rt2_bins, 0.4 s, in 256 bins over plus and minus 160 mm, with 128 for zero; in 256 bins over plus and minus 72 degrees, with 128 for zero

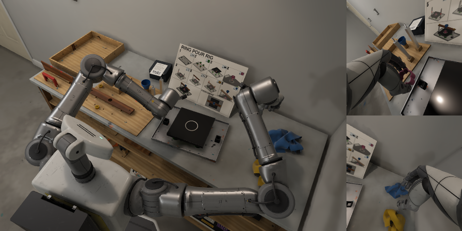R 567 -521 1202, 1 0 -100, 89 -45 0, 46, tips 14 20 134, 25 82 135, 6 82 135, -11 43 71. L 596 -40 971, 0 0 -100, -59 -81 0, 42, tips 14 -21 134, 26 -79 135, 7 -80 135, -11 -47 60. Base. Camera -209 -423 2002, 60 23 -77, 36 -93 0

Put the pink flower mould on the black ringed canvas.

0 128 128 128 128 128 128 143 128 128 128 128 128 128 128 128 128 128 128 128 119 88 133 128 128 100 188 128 128 128 128 128 128 128 128 128 128 128 128 128 128 128
